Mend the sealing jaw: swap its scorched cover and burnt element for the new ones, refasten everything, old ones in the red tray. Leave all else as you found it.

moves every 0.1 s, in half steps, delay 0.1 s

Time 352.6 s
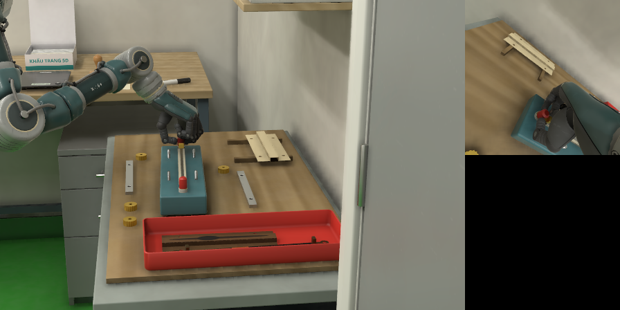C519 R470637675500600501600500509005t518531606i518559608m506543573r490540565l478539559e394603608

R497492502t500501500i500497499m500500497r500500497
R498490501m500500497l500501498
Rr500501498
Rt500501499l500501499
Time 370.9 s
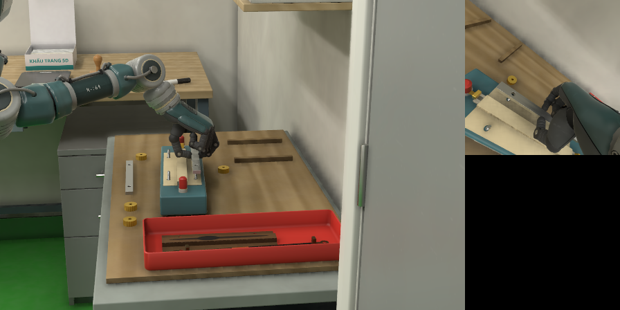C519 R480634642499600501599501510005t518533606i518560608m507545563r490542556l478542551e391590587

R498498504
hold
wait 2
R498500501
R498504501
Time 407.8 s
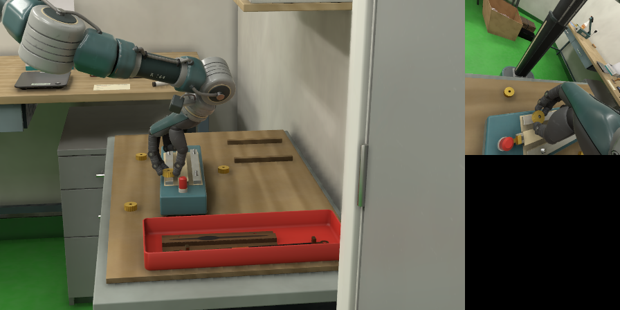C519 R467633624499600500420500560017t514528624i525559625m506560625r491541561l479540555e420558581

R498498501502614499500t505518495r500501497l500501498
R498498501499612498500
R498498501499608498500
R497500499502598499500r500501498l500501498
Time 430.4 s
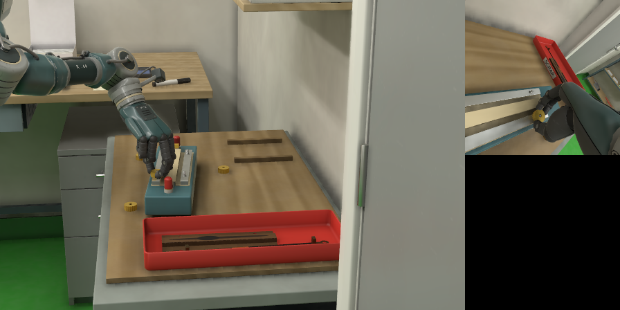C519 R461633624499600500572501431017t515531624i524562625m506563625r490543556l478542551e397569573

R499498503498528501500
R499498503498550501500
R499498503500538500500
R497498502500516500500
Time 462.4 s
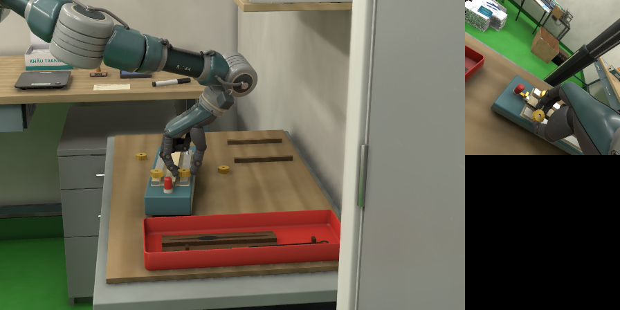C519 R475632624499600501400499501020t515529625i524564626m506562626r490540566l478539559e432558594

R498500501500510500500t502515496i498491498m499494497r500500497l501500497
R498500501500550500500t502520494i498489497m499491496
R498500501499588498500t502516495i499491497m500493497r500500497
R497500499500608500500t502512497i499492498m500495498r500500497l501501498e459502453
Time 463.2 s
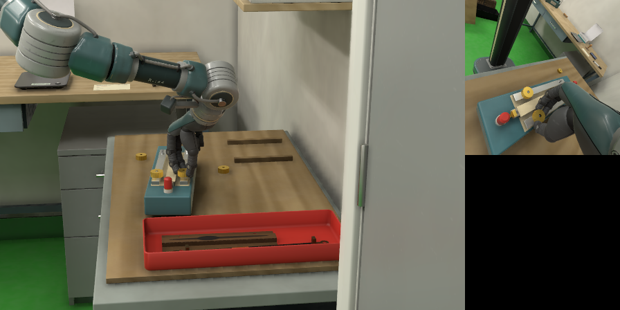C519 R475633624499600500450499587017t513530624i524563625m506561625r490540560l479540554e420559582

R496498501499610498500r500501498l500501498
R496498501499608498500t505518494i498490497
R496498501502602499500
R496498501502588499500r499501499l500501499
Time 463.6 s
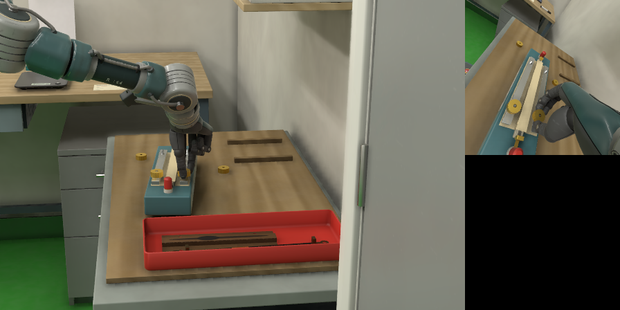C519 R475633623499600500527501596017t514531624i524563625m506562625r490541558l479541552e405554570

R495500503499574498500
R495500503499564498500
R495498503499558498500m499491497r500501499
R495500503500554500500
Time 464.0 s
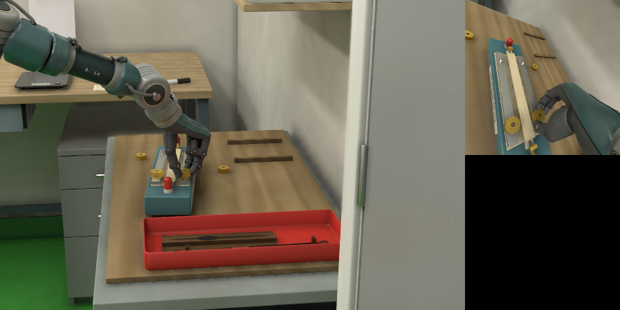C519 R475633623499600500572500570017t514531624i524563625m506562625r490542557l478542551e398549565

R495500503500554500500
R495500503500558500500
R496500505500564500500
R496500505500578500500e507528510
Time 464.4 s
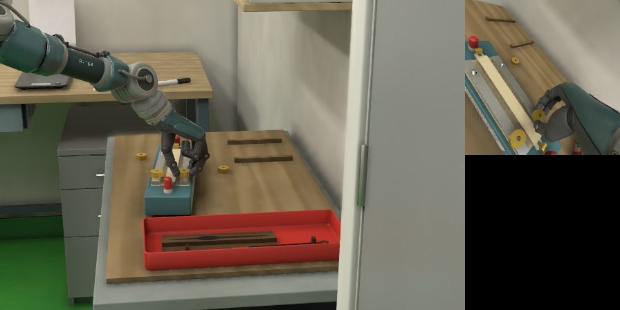C519 R474633623499600501594501535017t515531624i524563625m506561625r490542556l478542551e396550564

R496500505498594501500
R498500504497604499500
R498498504497610499500
R498498504500612500500t502509498i499494499m500496499
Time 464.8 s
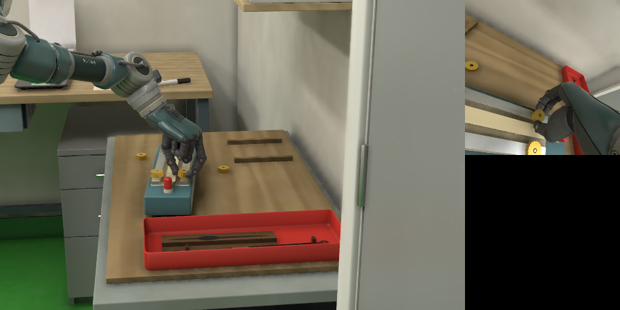C519 R474633623500600501595501468017t515531624i524563625m506561625r490542556l478542551e399559568

R499500506500612500500t500501500i500501500m500501500e552570569
R498498504498588501500t500499500
R498498504497544502500i500502500m500502500
Rt501499500i500503500m500502500
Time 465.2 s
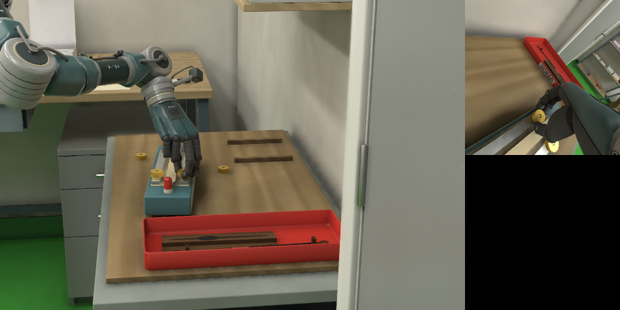C519 R475633624500600501553500415020t513528624i524564625m506563625r490542556l478542551e408572581

Rt501498500i500504500m500502500
Rt502494500i500506500m500507500r500500503l500498502
Rt502494500m500507500r500499504l501497503
Rt501497500r500497505l501498505
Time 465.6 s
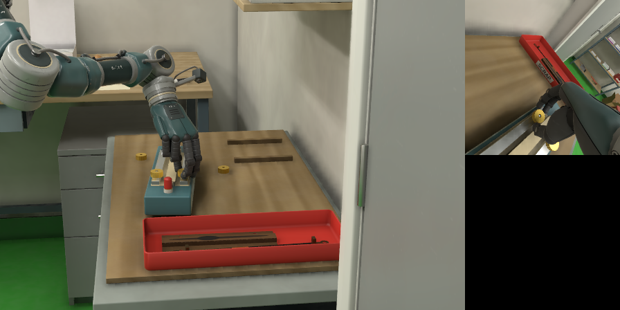C519 R475633624500600500552500414030t515524624i524570626m506568625r490542558l478540552e409573582

R498498504500494500500t500499500r500499505
R498498501500456500500r500500504l500500503
R497498499500414500500r500501503
R494496499500392500500r500500502l500500502
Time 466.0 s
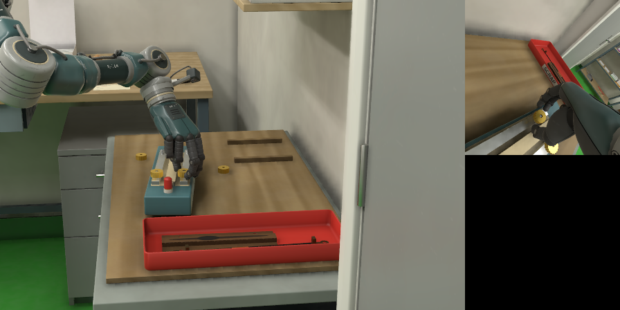C519 R475633624499600500569500427034t515522624i524571626m506571625r490541564l479539557e408572580

R496494501502388499500r500500502
R497494502502390499500l500500502e459420448
R497494502502394499500
R498496501500406500500
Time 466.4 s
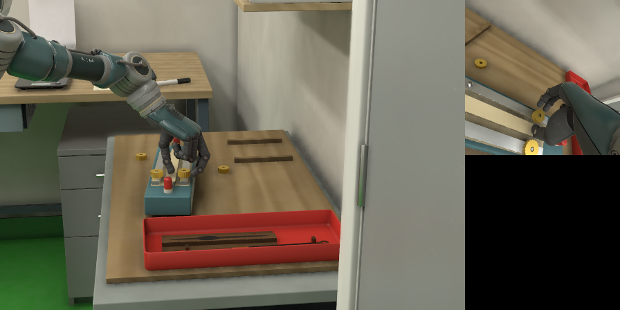C519 R474632624499600500600501498034t515522624i524571626m506571625r490541566l478539559e398557567

R498498501502418499500
R500496500502432499500
R500496500502442499500
R498498501502446499500
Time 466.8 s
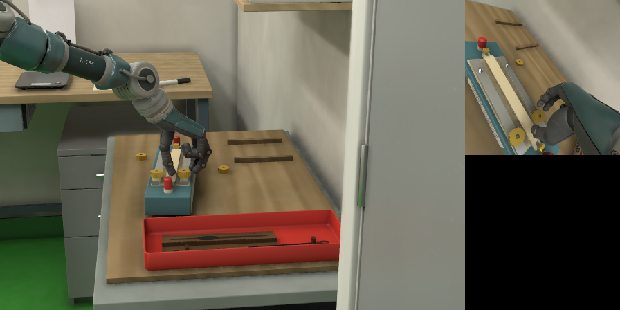C519 R474632624499600500586501552034t515522624i524571626m506571625r490541566l478539560e396549564

R498498501500444500500
R498498501500440500500
R498498504502438499500
R498498504502426499500
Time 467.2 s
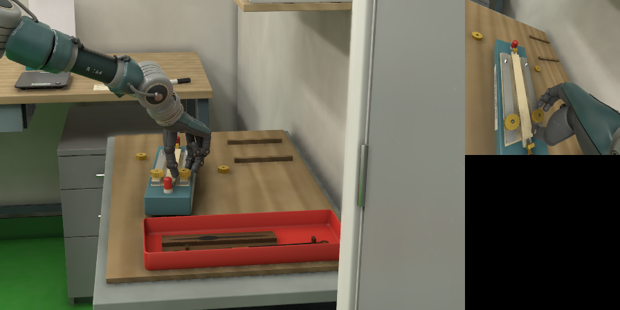C519 R475632623499600500558501582034t515522624i524571626m506571625r490541566l478539560e399548565

R498498504500410500500
R498498504500398500500
R498498504500392500500e573530553
R498500504500388500500
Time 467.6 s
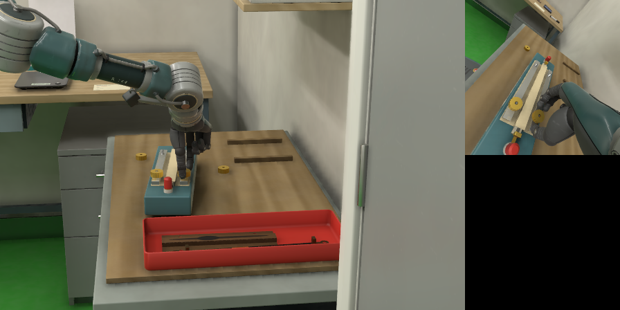C519 R475632623500600500496500600034t515522624i524571626m506571625r490541566l478539560e407554571

R499500503500388500500
R498502501500388500500t500505500i500494500m501495500
R498502501497388499500e568504568
R496502501497388499500i500494500m500495500
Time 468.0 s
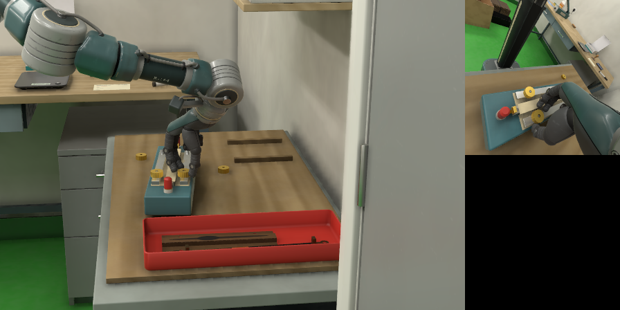C519 R475632624500600502425498566029t515524624i524568626m506569625r490541566l478539560e422559584

R497502499497388499500t500504500i500494500m500495500
R498502501497412499500i500494500m500495500
R498500501497454499500t500504500m500495500
Rt500499500i499499499m500495500
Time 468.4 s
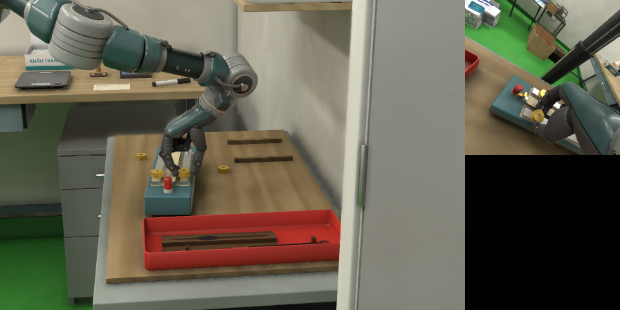C519 R475632624499600502400499503020t515528624i525564626m506562625r490541566l478539560e432559594

Rt500501500i499496499m500499500
Rt501508498i499492498m500497498r500500499l501500499
R500500500497524499500t501516496i498489497m499494497r500500497l501500497e498496497
R500500500497568499500t502521494i498486496m499491496
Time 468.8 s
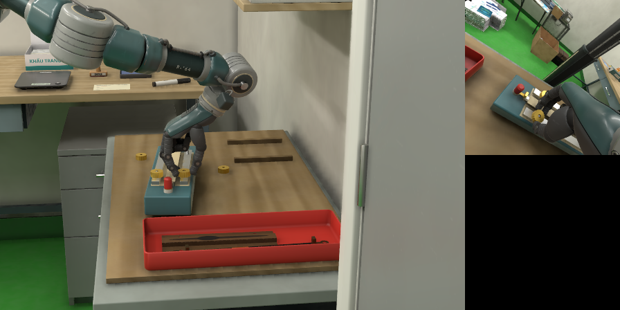C519 R475633624499600501400499502018t515529624i524563626m506561625r490541565l479539559e432558594

R499500498499600498500r500500497l501500497
R497500499499610498500t504519494m500491496r500500497l501501497
R497500499500612500500m500490496e443498439
R497500499500614500500r500500497l500500498
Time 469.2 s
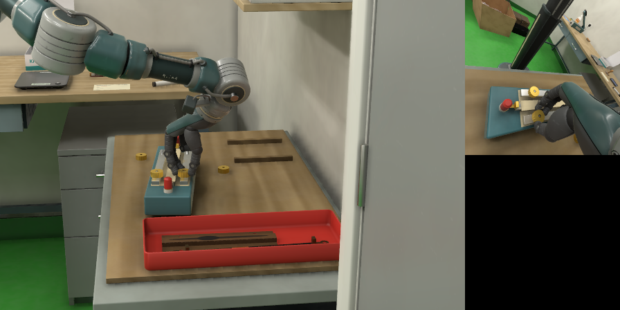C519 R475633624499600500425499566016t513530624i525561626m506561625r490541561l479540555e426559587

R497500499499614498500t506520494l500500498
R497500499499612498500r500501497l500500498
R494500499500610500500e427468443
R494500499500608500500
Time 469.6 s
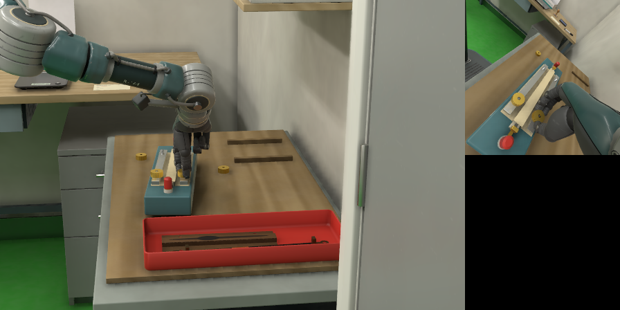C519 R475633624499600500496500600016t513530624i525561626m506560625r490541558l479540553e411557574

R496500501499598498500t506520493r499501498l500501499
R494500502499582498500
R494502502499568498500
R494502502500560500500
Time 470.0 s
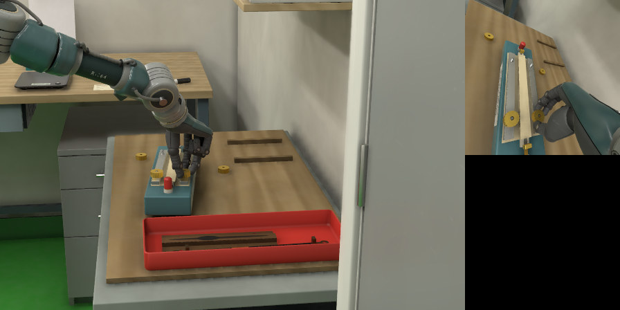C519 R475633624499600500558501582016t514530624i525562626m506560625r490542556l479541551e400550566

R492500503500558500500t506520493i497487495r500501499l500501500
R492502503500556500500
R493502504500556500500
R493500504500562500500
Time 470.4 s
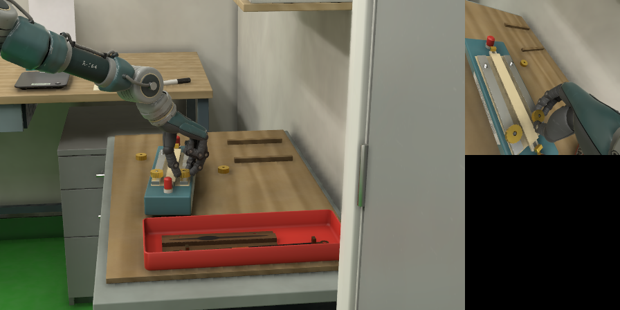C519 R475633623499600500586501552016t514530624i525562626m506560625r490543556l478542551e397548564

R493500504500570500500
R493500504499584498500
R494500506499600498500
R497500507500608500500
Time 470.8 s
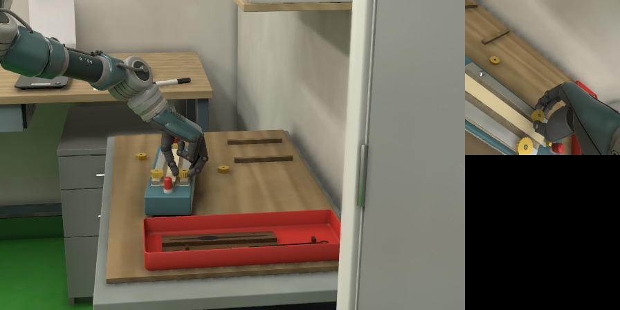C519 R475633623499600500600501499016t515530624i525562626m506560625r490543556l478542551e396553565

R497500507500612500500t505516495i497488496m500493497
R497500507498612501500t502506499i499496499m500497499
R497500507498608501500t500501500i500501500m500501500
R497498507498572501500t500499500i500502500m500502500
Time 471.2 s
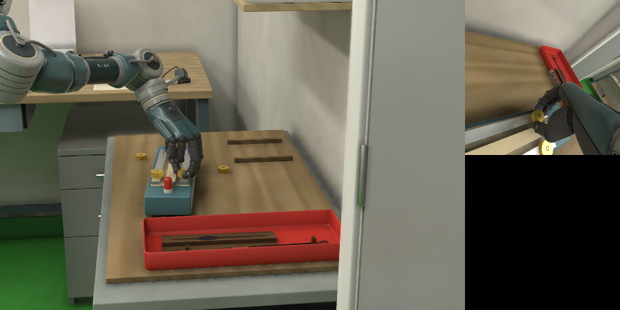C519 R475633623499600501569501428018t515529624i525562626m506560625r490543556l478542551e404568576

Ri500502500m500502500
R498500504499506498500t501498500i500502500m500501500
Rt501495500i500506500m500505500r500500501l500500501
Rt501492500i499508500m500509500r500498504l501498503
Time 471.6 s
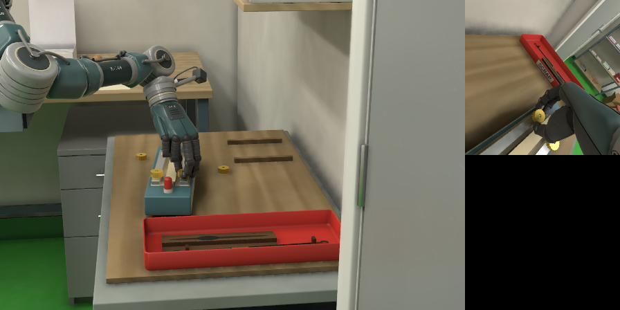C519 R475633624499600500551501414022t515527624i525565626m506564625r490543556l478542551e408575582

Rt500492500i499506499m500510499r500499503l501498505
R498498501t500494500i499502499m500505500r500498506l500499504
R498498501500494500500t500496500m500501500l500500502
R498498501500460500500m500498500r500500504l500500502
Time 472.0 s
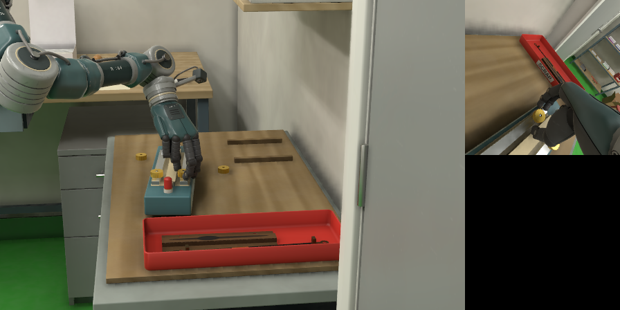C519 R475633624499600500552501414038t515519624i524572625m506573625r490541561l478540556e408575583

R498496501500420500500t500502500r500500502
R497496499500396500500t500503500m500499500r500500502l500500502
R496494501502390499500t500504500r500500502e454418434
R496494501502392499500l501500501
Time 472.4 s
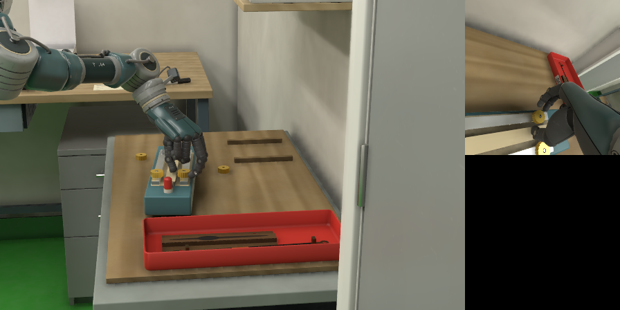C519 R475633624499600500590501457036t515521624i524571625m506571625r490540565l478540558e402567574

R497494502502394499500r500500501l501500501
R497496502502404499500
R498496501502416499500l500499501
R498496501501430497500
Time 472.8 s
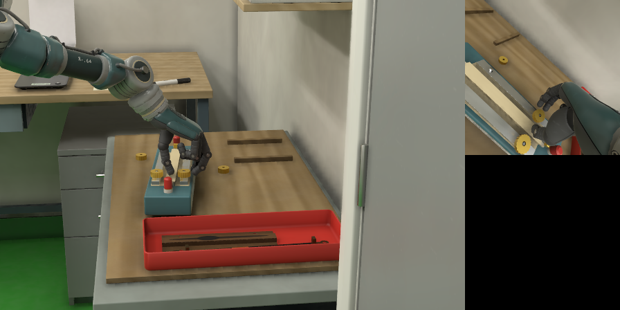C519 R474632624498600500596502527034t515522624i524571625m506571625r490540566l479540559e396553565

R501496502501442497500
R498498501502446499500
R500498500502446499500
R498498501500444500500
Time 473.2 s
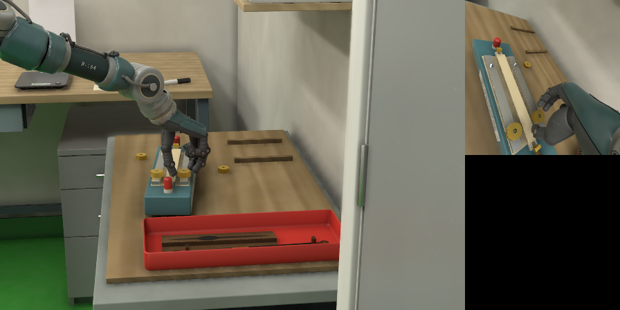C519 R474632624499600500576501565034t515522624i524571625m506571625r490540566l478539560e396548564

R498498504500442500500
R498498504500430500500
R498498504500414500500
R499498506502402499500
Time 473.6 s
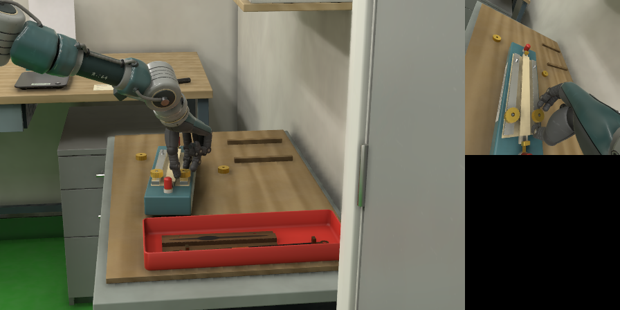C519 R474632623499600499538501592034t515522624i524571625m506571625r490540566l478539560e400551566

R498498504502394499500
R498500504500392500500
R499500503500390500500
R498502501498390501500t500504500i500496500m500495500
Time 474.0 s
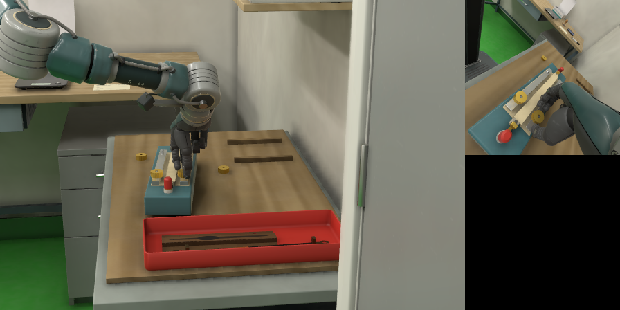C519 R475632624500600501464499593034t515522624i524571625m506571625r490540566l478539560e412558575

R497502502497390499500
R497502502497390499500t500504500i500496500m500495500e564500565
R497502499497390499500t500504500i500496500m500495500
R499502498497414499500i500496500m500495500
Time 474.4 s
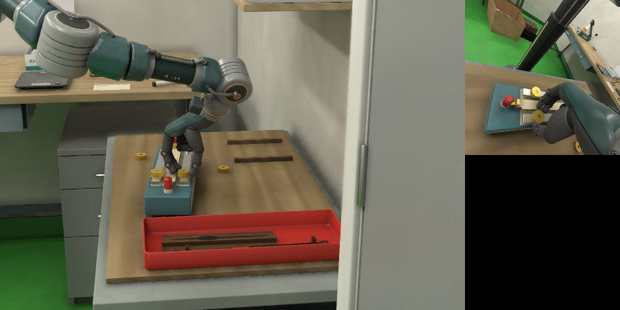C519 R475632624500600502408499540026t515526624i524567625m506566625r490540566l478539560e426561589

R497502499497456499500t500504500i500496500m500495500
R497500499t500498500i500496500m500495500
Rt499500500i499500500m500499500
Rt501511497i499496499m500496498r500500499l501500499
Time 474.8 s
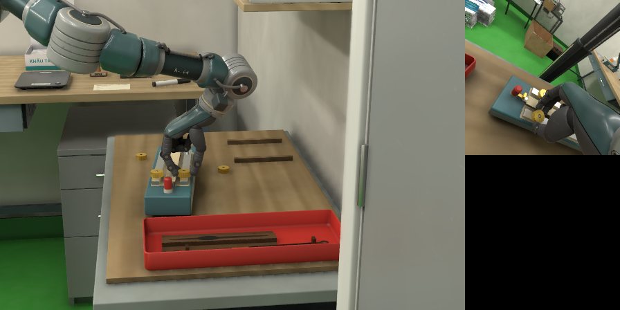C519 R475633624499600501401499511021t515527624i524563626m506561626r490540566l478539560e431560594

R500500500499524498500t502521494i499491497m500492496r500500497l501500497
R500500500500566500500t502523492i499489496m499489495
R497500499500596500500t503523492i498488496m499488494r500500497l501500497e464502459
R497500499500608500500t503524492i498488496m499487494r500500497l501501497
